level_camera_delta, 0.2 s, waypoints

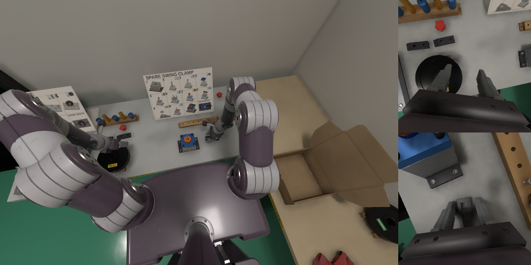R 61 880 416, -38 93 1, 1 -1 100, 48. L -419 728 311, 6 92 38, 99 -1 -15, 60. Base. Camera 900, 0 89 46, 100 0 0

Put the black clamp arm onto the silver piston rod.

R500500500500500500460 L500500500 B500500500
